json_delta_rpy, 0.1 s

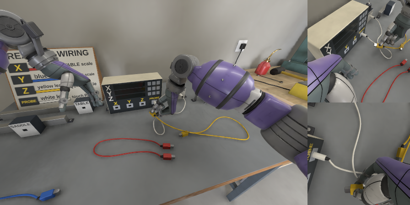R 558 91 82, -12 83 -54, 6 -54 -84, 0, tips 19 54 121, 22 77 128, 5 40 64, -10 37 58. L 439 286 174, -49 -36 -79, -87 25 42, 96, tips 15 12 123, 21 -106 124, 4 -106 125, -13 -107 122. Base. Camera 205 16 380, 80 15 -58, 19 -98 0

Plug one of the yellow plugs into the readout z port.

{"right": {"position": {"x": 5.0, "y": 6.5, "z": -2.2}, "rotation": {"roll": 2.0, "pitch": 2.1, "yaw": -3.0}}}
